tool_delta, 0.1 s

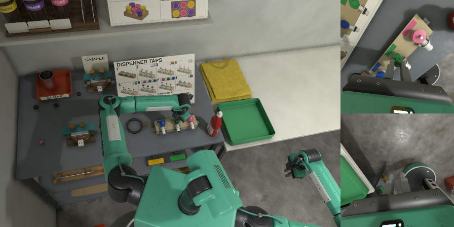R 726 1285 473, -1 100 0, 2 0 -100, 17. L 177 1359 799, -2 100 8, 69 7 -72, 16. Base. Camera 1453, 8 85 52, 100 -10 0

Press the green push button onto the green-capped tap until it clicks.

R500500500500500500500 L501497503498498500491 B500500500
